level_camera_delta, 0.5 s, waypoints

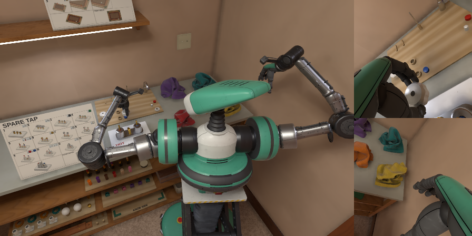R 434 534 868, 0 100 0, -5 0 100, 96, tips 15 -12 123, 21 106 124, 4 106 125, -13 107 122, -28 104 102. L -299 760 935, 0 100 0, 41 0 -91, 40, tips 15 -17 124, 24 -72 125, 7 -73 125, -10 -42 56, -22 -42 51. Base. Camera 920, 0 66 75, 100 0 0

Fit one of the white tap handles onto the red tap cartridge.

R500500500t500500500 L469461419500503500486t501482497i499508498m499509498r499500501l500500500 B500500500
